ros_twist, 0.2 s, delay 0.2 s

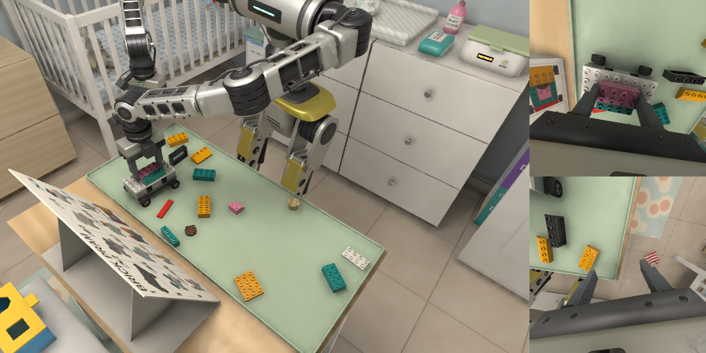R 350 -245 113, 0 0 -100, 50 -87 0, 76. L 491 -51 81, 1 0 -100, -100 -2 -1, 63. Base. Camera 789 657 787, -52 -48 -71, -71 71 4

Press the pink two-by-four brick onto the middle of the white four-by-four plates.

right_twist: {linear: {x: 0.000, y: 0.000, z: 0.000}, angular: {x: 0.00, y: 0.00, z: 0.00}}
right_gripper: {position: 0.076}
left_twist: {linear: {x: 0.000, y: 0.000, z: 0.000}, angular: {x: 0.00, y: 0.00, z: 0.00}}
left_gripper: {position: 0.078}
cmd_vel: {linear: {x: 0.000, y: 0.000}, angular: {z: 0.00}}
